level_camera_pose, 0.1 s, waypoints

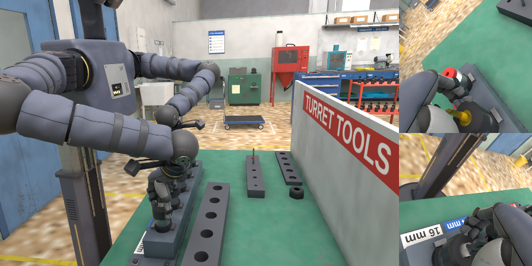R -111 375 585, 0 100 1, -53 -1 85, 56, tips 15 11 124, 24 82 125, 7 82 125, -10 40 66, -22 39 60. L -65 375 882, 0 100 0, -27 0 -96, 43, tips 14 -15 124, 24 -73 126, 6 -73 125, -10 -43 55, -22 -42 51. Base. Camera 494, -1 29 96, 100 4 0
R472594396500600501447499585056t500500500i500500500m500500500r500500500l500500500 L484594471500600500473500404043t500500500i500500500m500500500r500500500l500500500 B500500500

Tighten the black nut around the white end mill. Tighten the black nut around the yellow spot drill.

R472594396500600500427500569056t499499500i501500500r500500499 L484594470500600500473500404028t503480497i499512497m500510497
